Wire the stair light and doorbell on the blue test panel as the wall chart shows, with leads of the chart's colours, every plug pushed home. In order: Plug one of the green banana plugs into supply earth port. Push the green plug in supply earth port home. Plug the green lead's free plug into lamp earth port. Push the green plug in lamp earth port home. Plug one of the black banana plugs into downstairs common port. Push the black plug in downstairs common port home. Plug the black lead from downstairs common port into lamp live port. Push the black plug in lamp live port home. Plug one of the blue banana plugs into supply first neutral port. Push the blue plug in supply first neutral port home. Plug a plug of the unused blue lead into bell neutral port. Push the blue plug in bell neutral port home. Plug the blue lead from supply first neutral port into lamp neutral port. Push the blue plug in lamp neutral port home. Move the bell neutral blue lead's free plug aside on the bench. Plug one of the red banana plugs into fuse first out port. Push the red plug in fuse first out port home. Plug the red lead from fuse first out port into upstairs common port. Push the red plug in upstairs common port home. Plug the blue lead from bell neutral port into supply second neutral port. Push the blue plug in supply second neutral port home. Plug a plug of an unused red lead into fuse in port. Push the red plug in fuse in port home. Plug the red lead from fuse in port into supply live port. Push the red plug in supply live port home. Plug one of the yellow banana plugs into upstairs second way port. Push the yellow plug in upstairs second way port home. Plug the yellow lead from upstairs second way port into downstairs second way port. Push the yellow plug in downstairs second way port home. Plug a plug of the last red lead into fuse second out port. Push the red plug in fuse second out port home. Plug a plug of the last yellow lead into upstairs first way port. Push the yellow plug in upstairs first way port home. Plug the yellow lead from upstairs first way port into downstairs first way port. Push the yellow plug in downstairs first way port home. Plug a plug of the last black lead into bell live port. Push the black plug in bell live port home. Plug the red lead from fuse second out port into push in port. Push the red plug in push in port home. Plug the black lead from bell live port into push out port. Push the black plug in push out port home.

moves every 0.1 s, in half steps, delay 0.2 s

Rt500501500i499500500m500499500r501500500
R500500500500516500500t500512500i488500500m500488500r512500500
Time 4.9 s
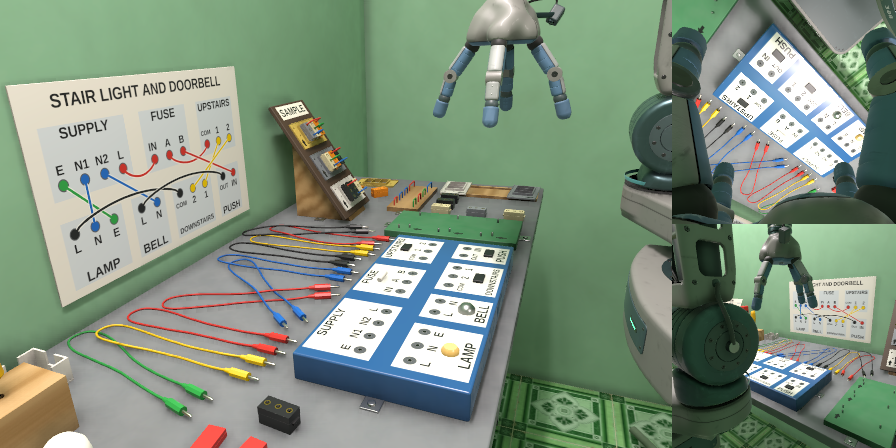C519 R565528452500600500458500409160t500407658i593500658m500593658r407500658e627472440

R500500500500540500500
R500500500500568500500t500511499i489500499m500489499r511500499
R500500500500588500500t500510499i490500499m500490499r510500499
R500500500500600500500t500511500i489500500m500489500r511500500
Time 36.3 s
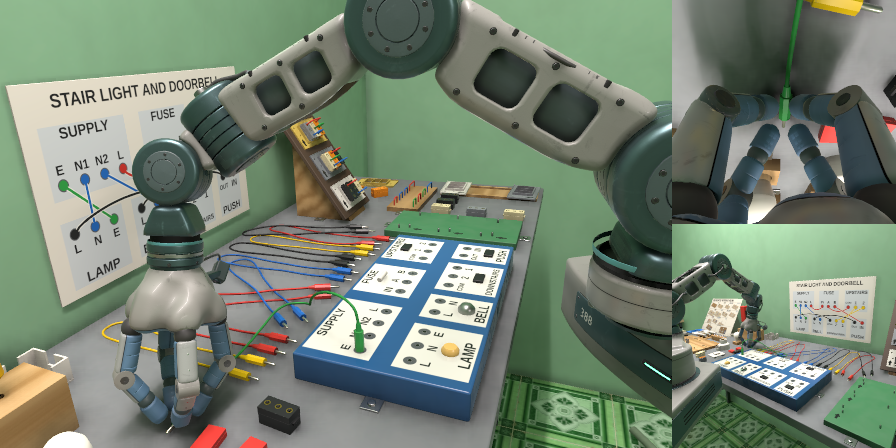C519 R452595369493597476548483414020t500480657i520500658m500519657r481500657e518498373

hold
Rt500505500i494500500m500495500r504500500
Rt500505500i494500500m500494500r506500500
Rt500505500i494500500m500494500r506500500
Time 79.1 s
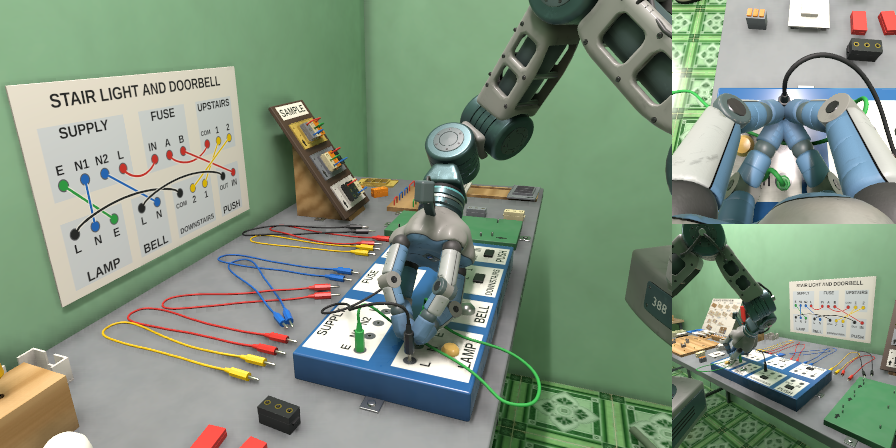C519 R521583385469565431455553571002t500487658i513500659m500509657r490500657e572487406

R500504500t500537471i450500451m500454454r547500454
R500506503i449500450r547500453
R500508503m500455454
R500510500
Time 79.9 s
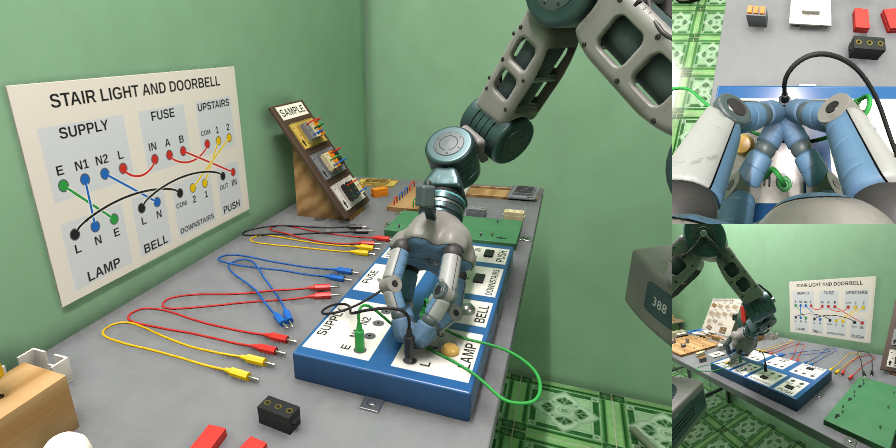C519 R522585385469565431455553571000t500488658i514500659m500507656r491500657e572488406

Rt500494500i504500498m500510501r491500500
Rt500494501i505500500r491500502
R499500499501500499500t500492501i508500501m500509502r489500502
R498498496513502493500t500495501r490500502
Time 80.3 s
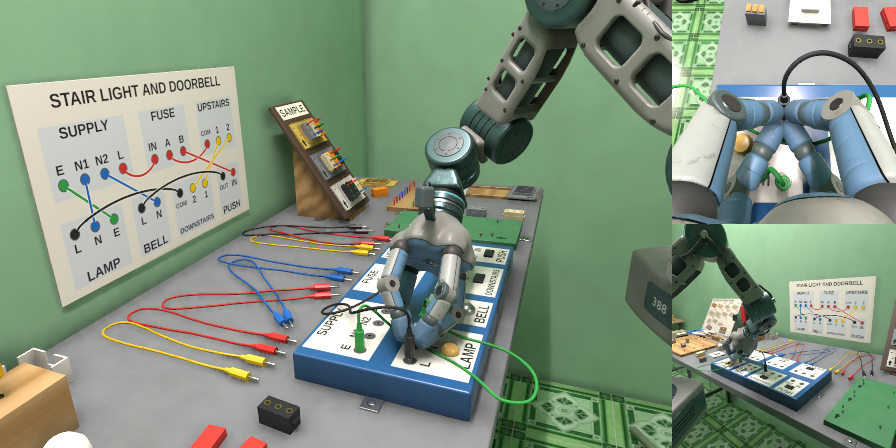C519 R521585385469565431455553572010t500484657i515500656m500514656r485500656e572488406

R497496494527502487500t500496500i505500500m500507501r490500501
R498494490535504484500m500507500r490500501
R497492489536504482500
R495492487536504482500m500505500
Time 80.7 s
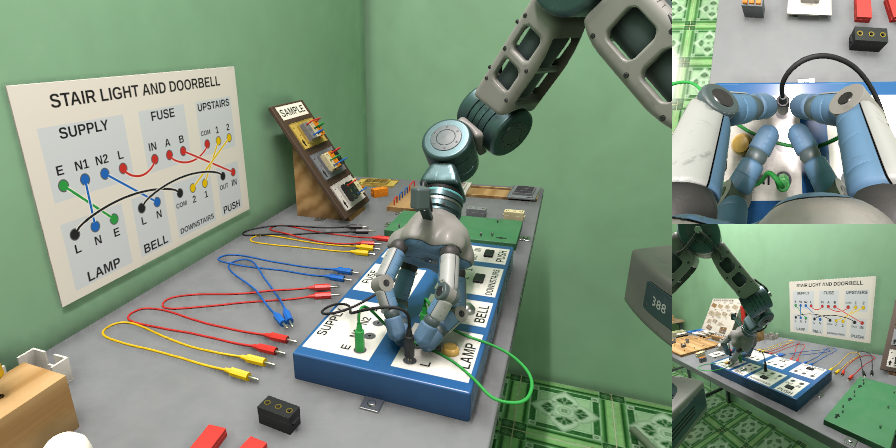C519 R521585384472575440459547578023t500478658i522500657m500520657r477500657e573482395

R493492485536502482500m500502500r500500501
R493494485536504482500m500499500r505500500
R493494485536504482500
R494494486535504481500
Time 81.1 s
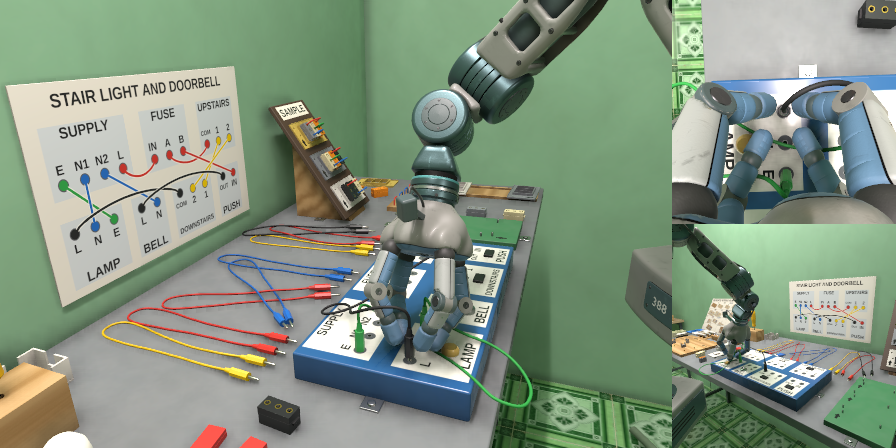C519 R520584382483592466467527590029t500477657i523500657m500525657r472500658e576476378

R494494489535504481500t500503500i497500500m500496500r505500499
R496498490535502481500t500504498i494500498m500494498r507500497e497508445
R494498492532502484500t500515493i478500489m500478489r523500488
R497500494521502490500t500504499i494500498m500495498r506500498
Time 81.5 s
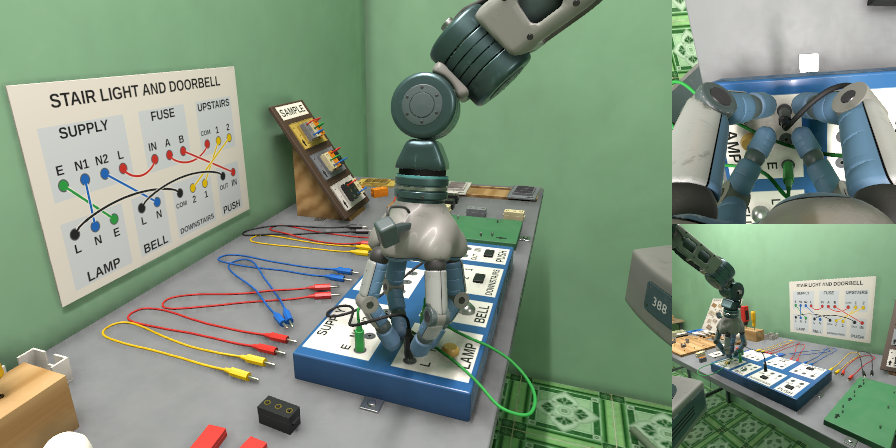C519 R519583380494599487472510595024t500479657i522500657m500522657r477500657e576475366

Rt500511495i484500491m500484491r516500491
Rt500511494i482500489m500483490r518500490
Rt500513493i479500487m500480488r521500488
Rt500522485i467500473m500468474r533500474
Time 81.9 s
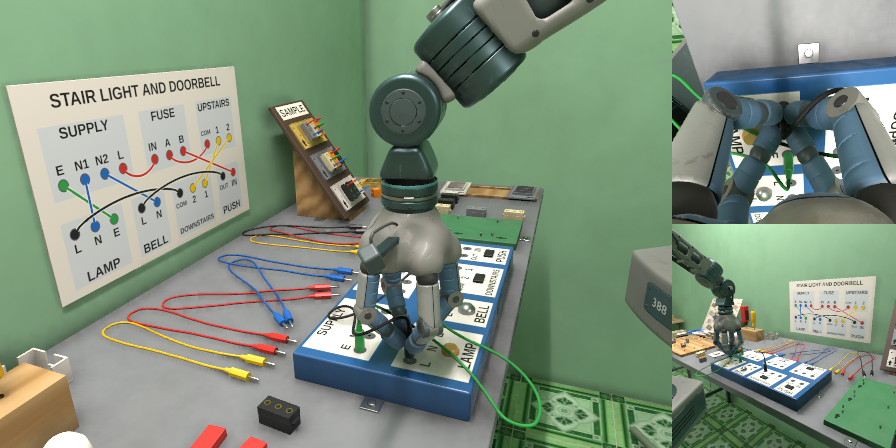C519 R519583380500600500473500596006t500487654i512500653m500512653r487500653e575476362

Rt500526481i461500466m500462467r538500466
R500506500t500526480i461500465m500462466r539500465
R500512500
R500518500
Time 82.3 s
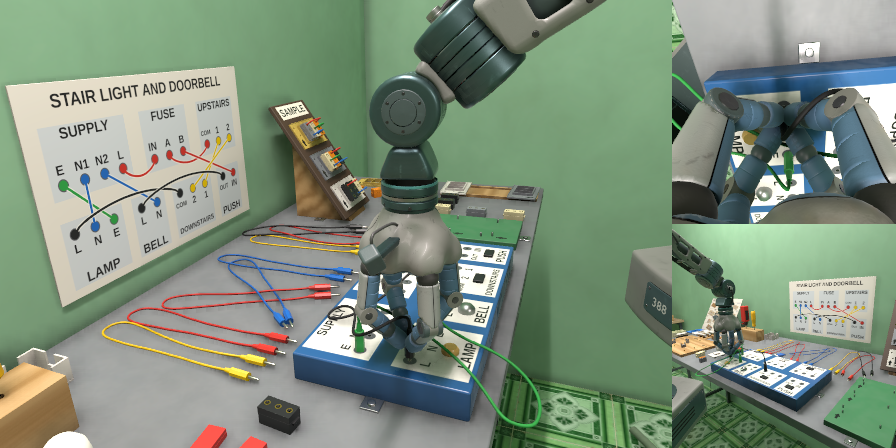C519 R519583380500600500473500596004t500488653i511500653m500511652r489500653e575476362

R500520500
R501524499
R501522499
R501520499
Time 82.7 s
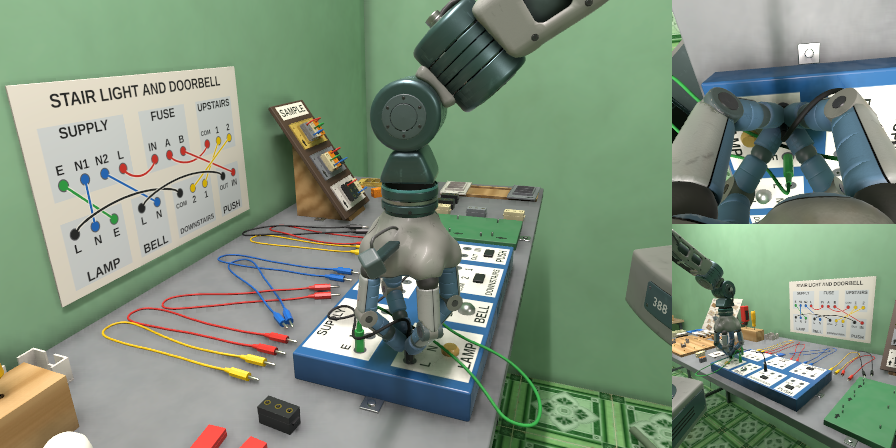C519 R519585380500600500473500596004t500488653i511500653m500511652r489500653e574477363

hold
hold
R499514499t500522485i466500472m500467473r534500472
R499510499t500519488i469500477m500471478r530500477
Rt500512493i478500485m500479486r522500485
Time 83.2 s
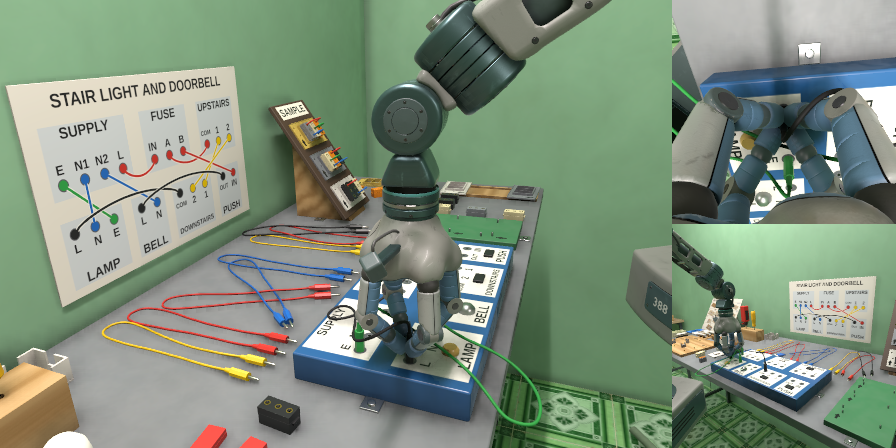C519 R519585380499600500473500596004t500488653i511500653m500511652r489500653e574477363

Rt500499500i496500498m500496498r504500498
Rt500490504i510500504m500510504r490500504
R501510499t500488504i512500504m500513505r488500504
Rt500488505i513500505m500514506r487500505
R500496500t500496502i510500504m500507503r493500503
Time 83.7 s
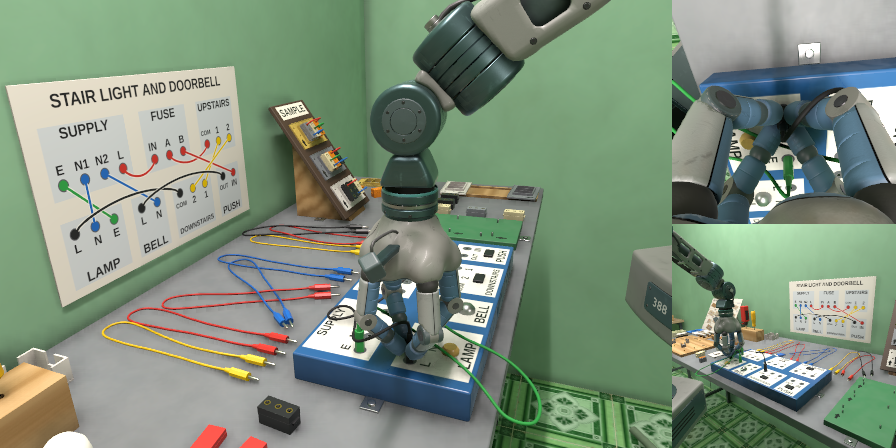C519 R519586380500600500473500596018t500480656i517500655m500518655r482500655e574477363

R499478501i507500502m500502501r498500501
R497456503t500502499
R497434506m500499499r501500499
R499422513i501500500
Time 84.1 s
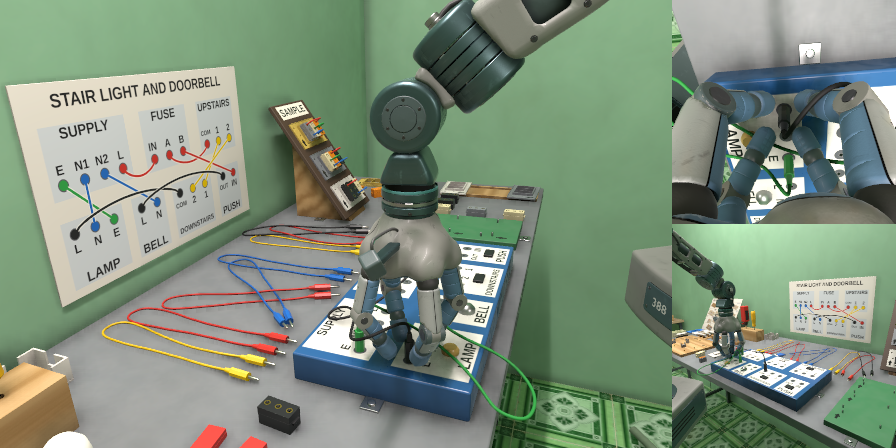C519 R519580380500600500473500596029t500476658i527500659m500524658r475500658e576475362

R494424533i497500499r501500500
R490436554501502499500i496500499
R485460577500510497500i496500499
R484480589499520499500
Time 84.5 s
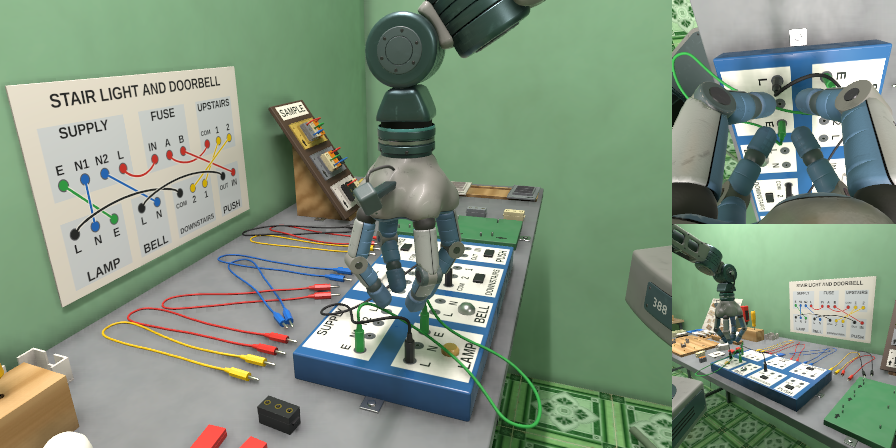C519 R518565388500600500474500597027t500477657i525500658m500523657r476500658e580472363

R484492595500532500500
R484496595500540500500
R484498592500544500500
R482500594500546500500
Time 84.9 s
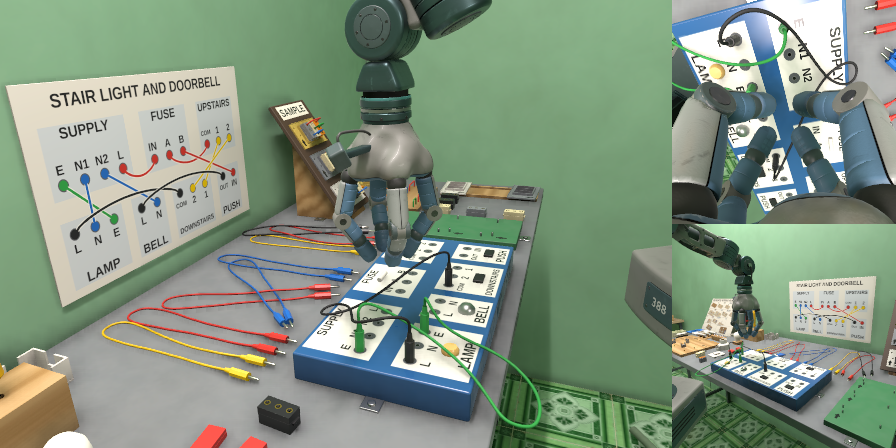C519 R515563406500600499494501600027t500477657i524500658m500523657r477500658e573473372

R484500592500546500500e466526553
R484500592503546500500
R484502592503546500500
R482504594501546501500
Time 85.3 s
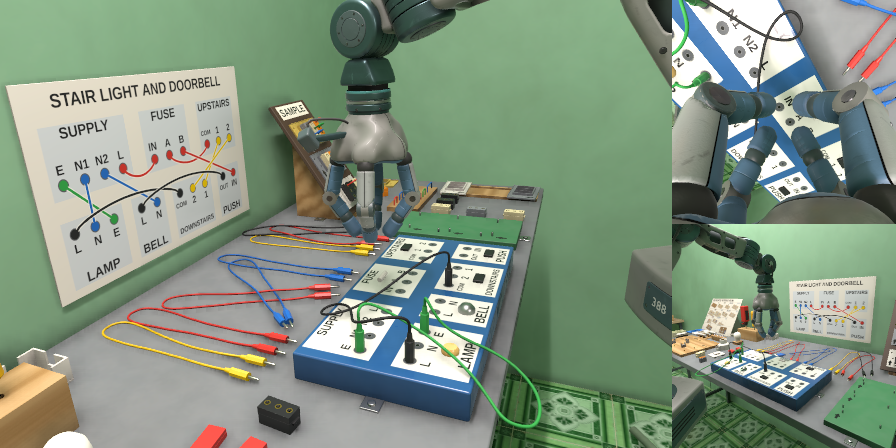C519 R511563425501600499528500596027t500477657i524500658m500523657r477500658e566478384

R484506595500546500500
R482506594500544500500t500503500i496500500m500496500r504500500
R484512592501544501500t500503499i495500498m500496499r505500498
R484522589501546501500t500503500i496500500m500497500r503500500
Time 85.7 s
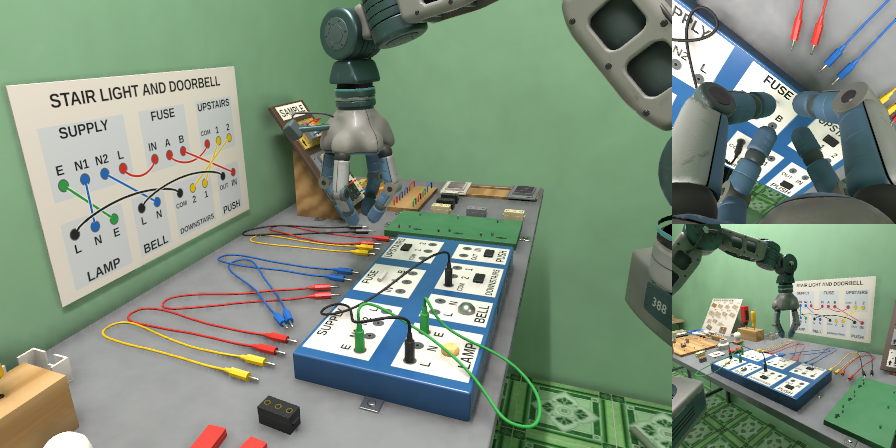C519 R507564445501600499558500581026t500477657i523500658m500523657r477500658e558483398

R489544570501546501500t500502499i496500498m500497499r504500498
R490568548501546501500t500499500i501500500m500501500r499500500
R495574526501544501500t500502499i496500498m500496498r504500498
R499566510500544500500t500498501i502500501m500502501r498500501
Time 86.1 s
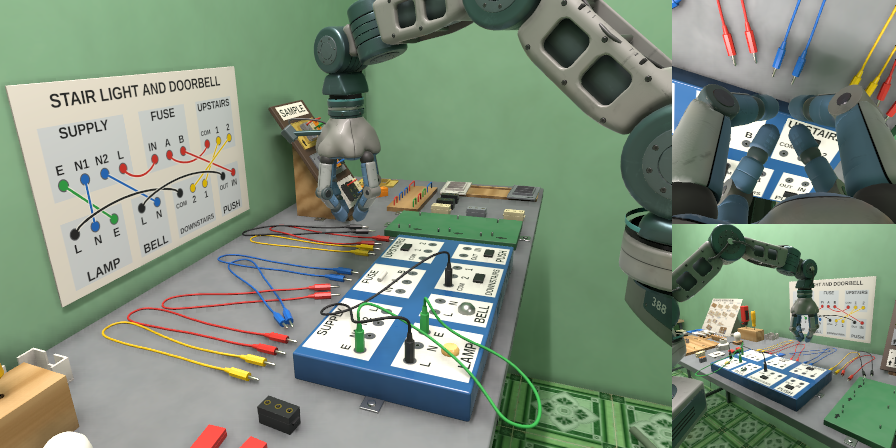C519 R504573461500600499582500557020t500480657i519500656m500519657r481500656e553490410

R501552501500536500500t500502499i497500499m500497499r503500499
R500538500501526501500t500504498i493500497m500493497r507500497
R500520500501514501500t500505498
hold
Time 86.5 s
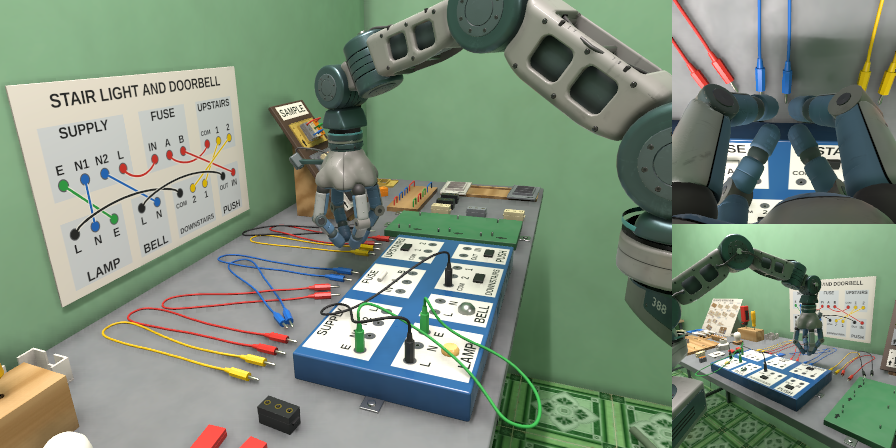C519 R504584462500600499594500533017t500481656i517500656m500517656r483500656e551495413

hold
Rt500496503i507500504m500507504r492500504
Rt500493503i510500504m500509504r490500504
Rt500494502
hold
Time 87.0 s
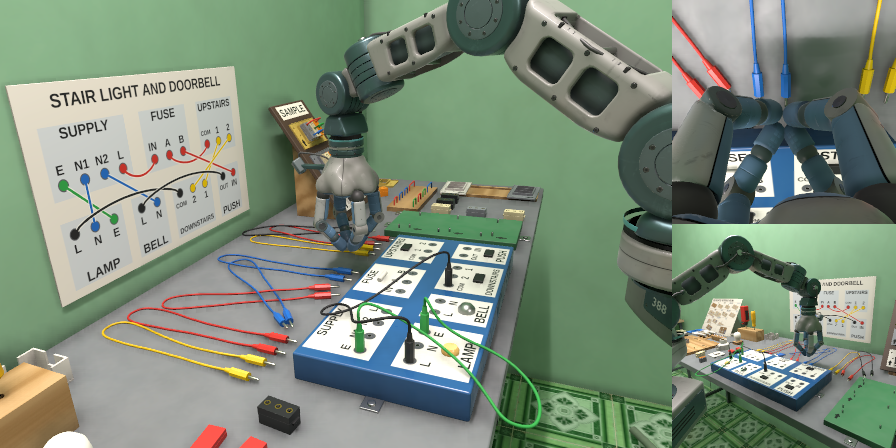C519 R504585462500600500595500531013t500483656i515500655m500515655r485500655e551495413

hold
Rt500501500i499500500m500499500r501500500
Rt500504499i494500498m500494498r506500498
Rt500501500i499500500m500499500r501500500
Rt500503499i495500498m500495498r505500498
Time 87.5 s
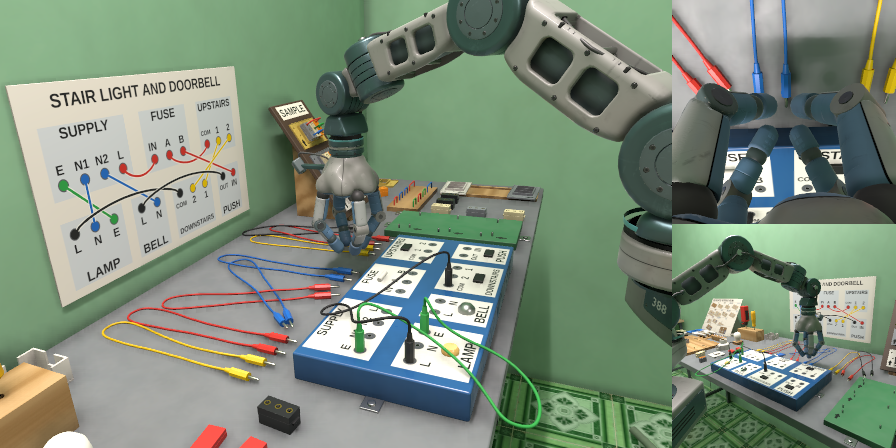C519 R504585462500600500595500531021t500479657i520500657m500520657r480500657e551495413

Rt500500501i501500501m500502501r499500501
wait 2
R494512503498498493500e483524506
R490524504494496486500r499500500e469538518
R486532506490492479500e453544535
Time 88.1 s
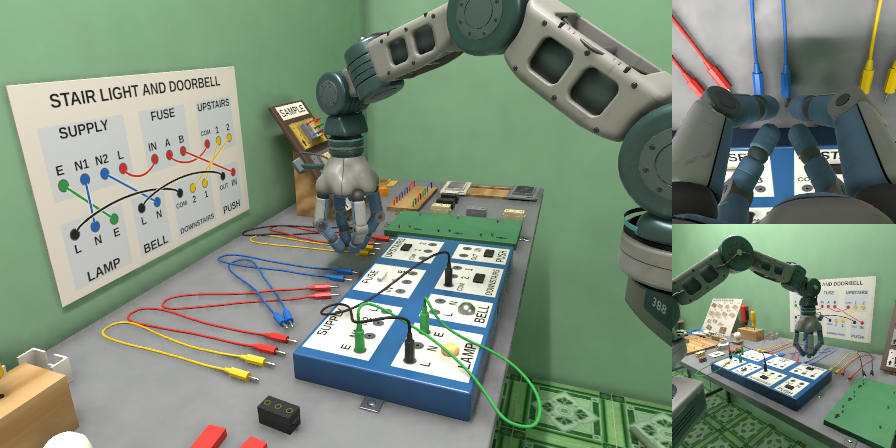C519 R504585462502600499595499532020t500481658i519500657m500520657r481500657e549497413

R489532509488492475500
R490530507490492476500
R493528502493494482500
R497522500
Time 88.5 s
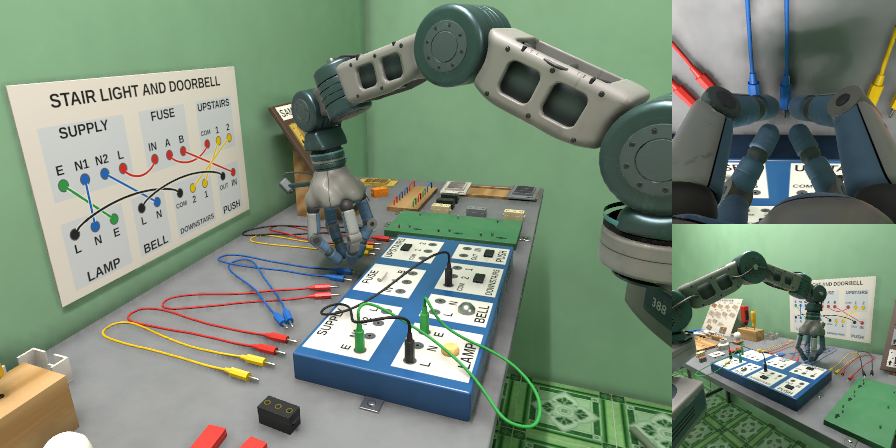C519 R502592464518598492592486538020t500481658i519500657m500520657r480500657e539506421

R500516500500498497500
hold
hold
hold
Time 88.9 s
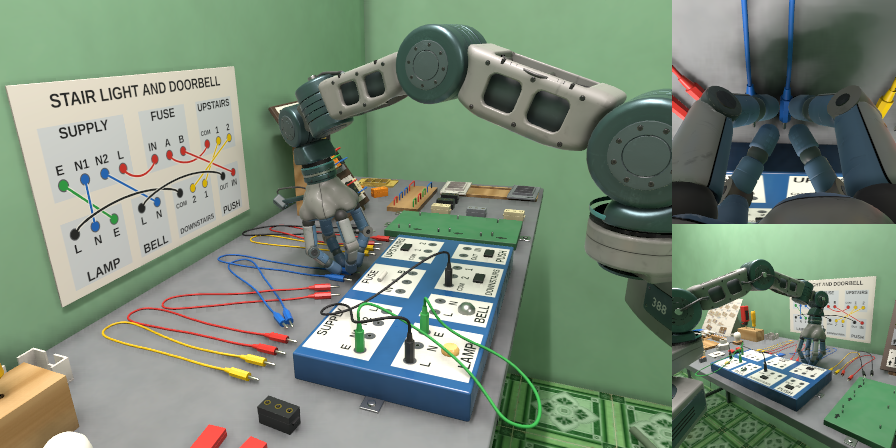C519 R502596464523597491590483540020t500481658i519500657m500520657r480500657e536509423

Rt500506499i495500500m500495500r505500500
hold
Rt500506500i495500500m500495500
Rt500505500i495500500m500495500r505500500
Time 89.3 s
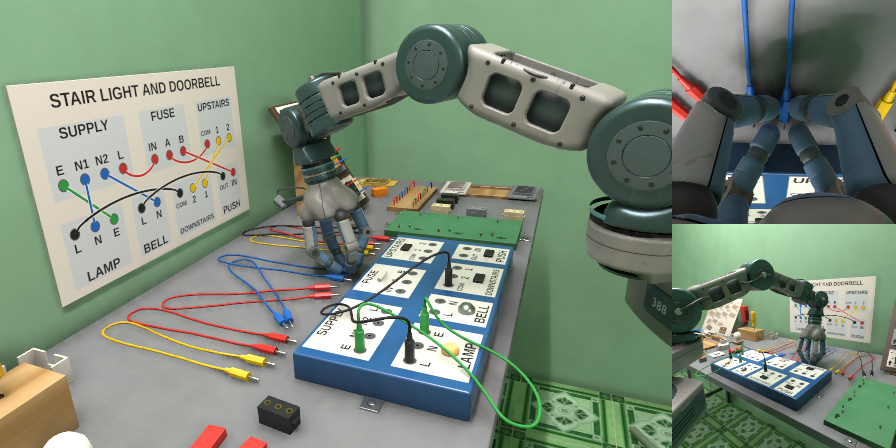C519 R502596464523597491590483540012t500485657i516500658m500516658r484500657e536509423

Rt500505500i494500500m500495500r505500500
Rt500506499i494500499m500495500r505500500
Ri493500499m500495500r505500500
Rt500502499i492500499m500494500r506500500
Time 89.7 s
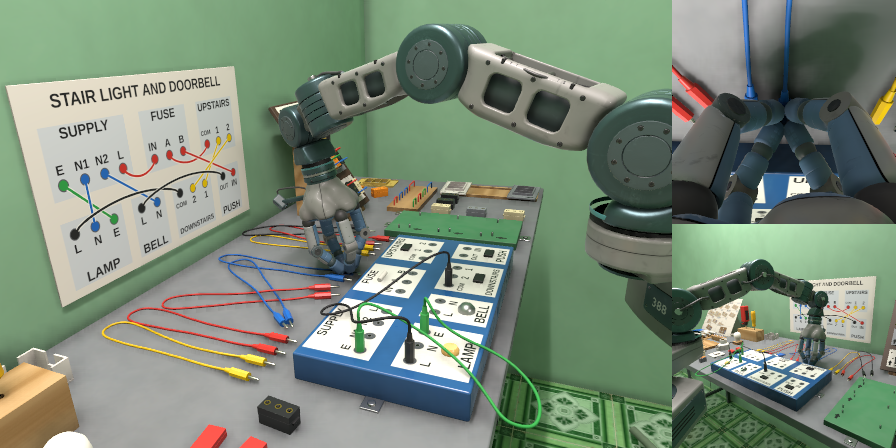C519 R502595464522597491590483540005t500488659i514500659m500512658r488500658e536509423

Rt500503498i493500498m500496499r505500499
Rt500508496i489500494m500491495r509500495
Rt500513493i483500489m500485490r515500490
Rt500516491i478500486m500480487r519500487
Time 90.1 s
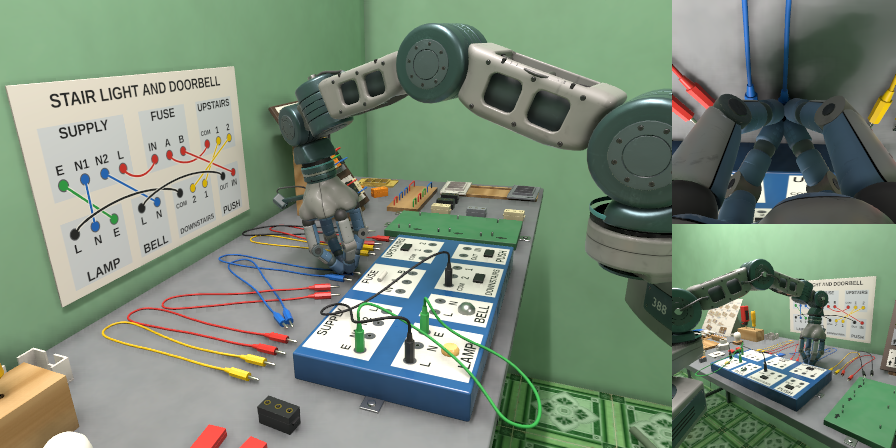C519 R502595464522597491590483540004t500487659i513500660m500511659r489500659e536509423

hold
Rm500482489
Rt500515492
hold
R501502501
R501496501t500520488i471500481m500475483r525500483
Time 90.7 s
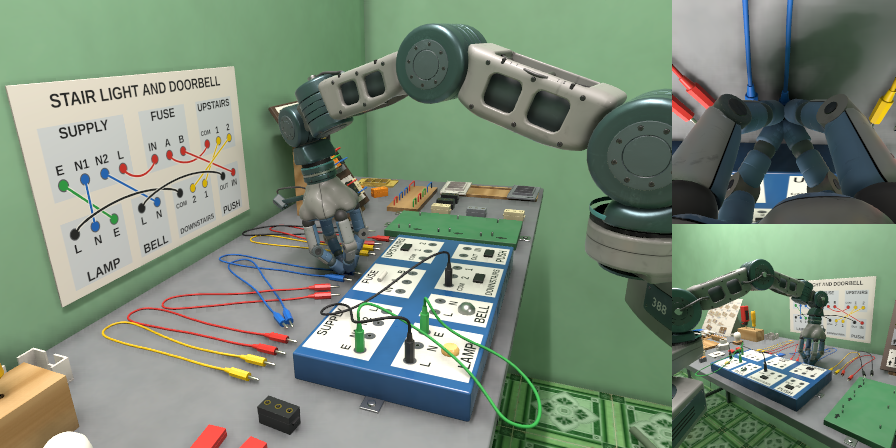C519 R502595464522597491590483540002t500488658i513500659m500509657r490500657e536509423

R501486501t500522486i468500478m500472480r528500480
R501466499500500503500t500523486
R501446496503498508500i468500477r528500480
R504426493507494515500
R505410489509490522500
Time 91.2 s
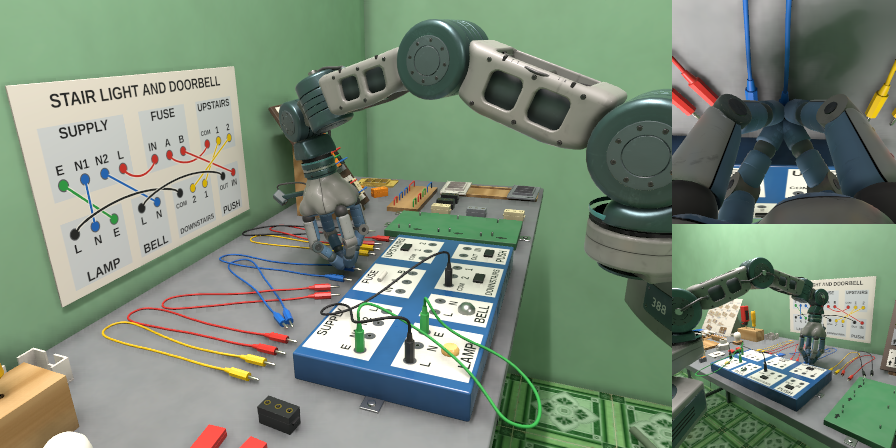C519 R502589464520598492591485540001t500488658i513500659m500508657r491500657e539504421

R507406476509490525500
R509410462509490528500
R507430440509488528500
R508456422506488528500
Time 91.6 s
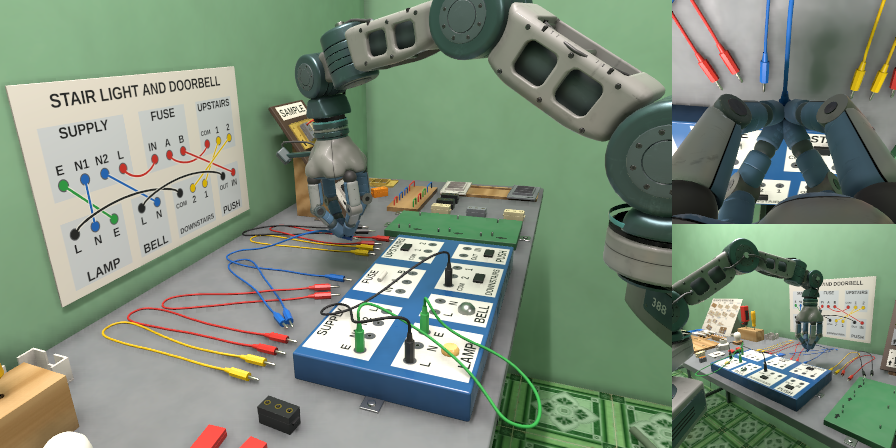C519 R503570459502600500589498546001t500488658i513500659m500508657r491500657e551490409

R508476408506490528500
R509486404506490528500
R509490401506490528500
R509494404505490530500
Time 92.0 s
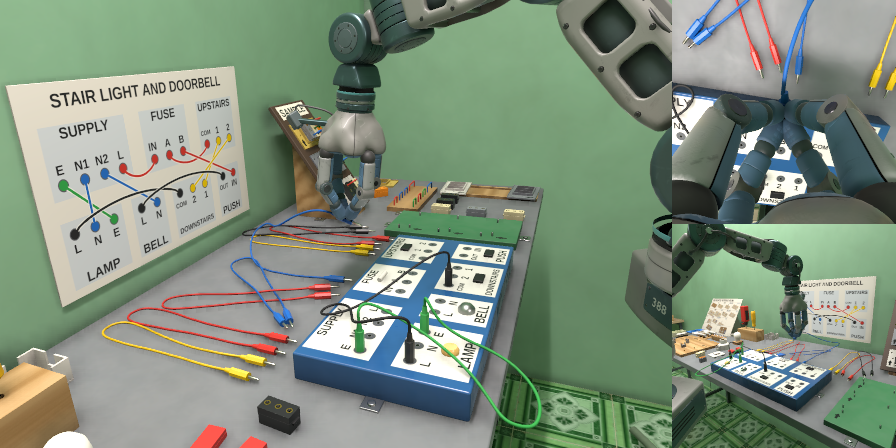C519 R504564443484599504584512552001t500488658i513500659m500508657r491500657e567479391

R511496405505488530500
R509498406503488528500e572484436
R509502406503490528500e567484442
R511504405502490530500e563484449
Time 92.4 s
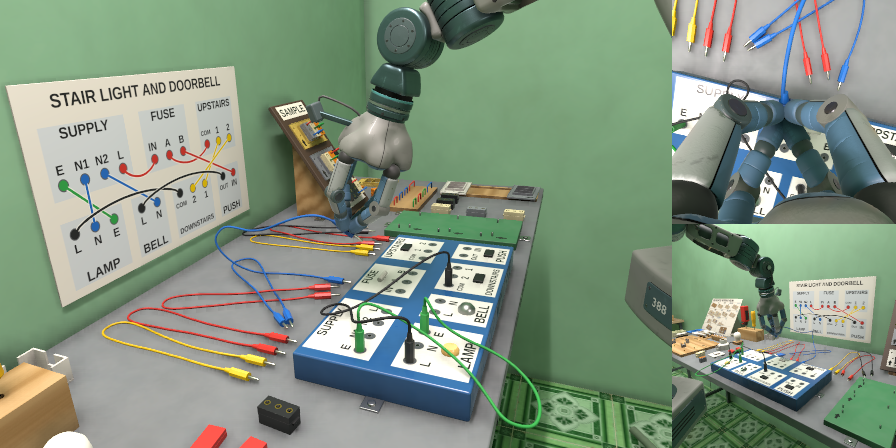C519 R505562420460591506574529560001t500488658i513500659m500508657r491500657e582473375

R509508406502488530500
R511512408502488530500
R509528418502488530500
R508552433501488528500
